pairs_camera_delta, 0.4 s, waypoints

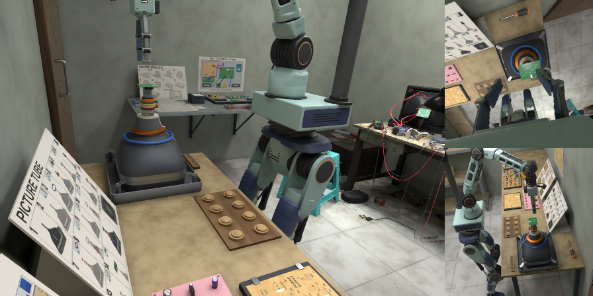R -251 -292 898, -6 94 34, -41 -34 85, 88. Base. Camera 480, 6 -94 -34

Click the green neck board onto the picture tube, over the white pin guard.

done
